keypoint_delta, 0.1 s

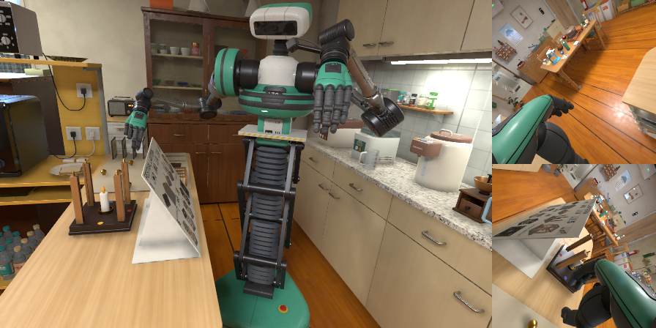R -435 312 1109, -22 97 -7, 23 -2 -97, 37, tips 15 21 125, 24 73 126, 7 73 125, -10 40 66, -21 39 60. L 173 99 624, 0 100 0, 23 0 97, 96, tips 15 12 123, 21 -106 124, 4 -106 125, -13 -107 122, -28 -104 102. Base. Camera 1367, 2 32 95, 100 -6 0

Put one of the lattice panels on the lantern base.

R526526528519503491512504521t500507500i500493500m500492500r500500500l500500500 L500499500 B500500500
